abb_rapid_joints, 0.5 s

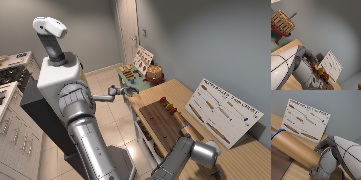R joints 7 84 -30 109 67 -33 40, 551 -505 1040, -2 27 -96, 100 -6 -3, 48, tips 13 17 134, 26 81 135, 7 81 135, -11 46 60. L joints -18 21 -19 97 -34 26 134, 464 163 984, 31 -95 0, -95 -31 -2, 59, tips 12 -13 134, 25 -88 136, 7 -89 135, -11 -89 132. Torso joints 907. Base. Camera 165 -694 1752, 27 73 -63, 90 -42 -10
T_ROB_R: MoveAbsJ [7.4,84.4,-30.4,109.2,67.3,-32.5,40.3], vmax, fine, tool0;
T_ROB_R: g_MoveTo 48.1;
T_ROB_R: Set_thumb [13.0,16.6,133.9];
T_ROB_R: Set_index [26.2,80.7,135.3];
T_ROB_R: Set_middle [7.4,81.2,135.0];
T_ROB_R: Set_ring [-10.9,46.3,60.1];
T_ROB_L: MoveAbsJ [-18.0,21.1,-19.4,96.5,-33.7,26.1,134.4], vmax, fine, tool0;
T_ROB_L: g_MoveTo 59.3;
T_ROB_L: Set_thumb [12.5,-13.1,133.7];
T_ROB_L: Set_index [24.7,-88.3,135.6];
T_ROB_L: Set_middle [6.8,-88.8,135.0];
T_ROB_L: Set_ring [-10.9,-89.2,131.8];
Set_torso [907.5];
Set_base [0.0,0.0,0.0];

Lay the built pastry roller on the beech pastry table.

T_ROB_R: MoveAbsJ [8.9,80.8,-33.7,95.2,59.9,-31.4,32.6], vmax, fine, tool0;
T_ROB_R: g_MoveTo 33.1;
T_ROB_R: Set_thumb [15.0,52.7,123.9];
T_ROB_R: Set_index [23.7,64.2,132.0];
T_ROB_R: Set_middle [6.0,64.6,129.9];
T_ROB_R: Set_ring [-10.8,46.2,60.4];
T_ROB_L: MoveAbsJ [-18.0,21.1,-19.4,96.5,-33.6,26.2,134.4], vmax, fine, tool0;
T_ROB_L: g_MoveTo 59.5;
T_ROB_L: Set_thumb [12.7,-12.8,133.7];
T_ROB_L: Set_index [24.7,-88.5,135.6];
T_ROB_L: Set_middle [6.7,-88.9,135.0];
T_ROB_L: Set_ring [-10.9,-89.4,131.8];
